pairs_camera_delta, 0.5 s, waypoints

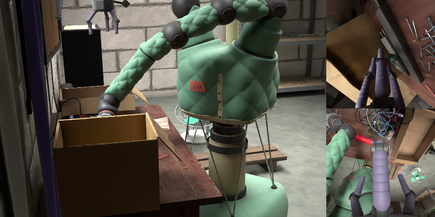R -229 -297 1744, 3 96 29, -83 -14 53, 102. L -208 153 1480, -3 73 -68, 3 68 73, 22. Camera 639, -2 -96 -29

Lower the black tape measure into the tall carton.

R: position x=+0 y=+0 z=+0 grip=+1 | L: position x=-1 y=+25 z=-16 rotation rx=-2.1 ry=+2.1 rz=+0.0
